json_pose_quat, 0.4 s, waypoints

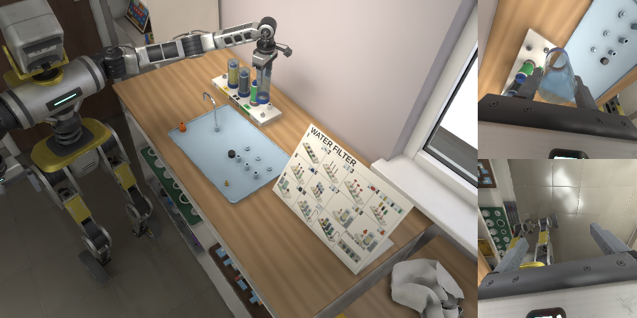R 288 -283 298, 0 0 -100, 0 -100 0, 110. L 403 643 267, 0 -1 -100, 15 -99 1, 55. Base. Camera 1129 -305 1111, -45 50 -74, 74 67 0
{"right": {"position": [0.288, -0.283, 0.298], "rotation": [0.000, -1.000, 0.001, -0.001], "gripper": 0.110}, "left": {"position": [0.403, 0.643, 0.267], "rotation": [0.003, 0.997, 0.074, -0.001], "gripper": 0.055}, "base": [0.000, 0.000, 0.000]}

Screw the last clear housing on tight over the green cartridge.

{"left": {"position": [0.317, 0.715, 0.293], "rotation": [0.001, 0.987, -0.160, 0.000], "gripper": 0.045}}
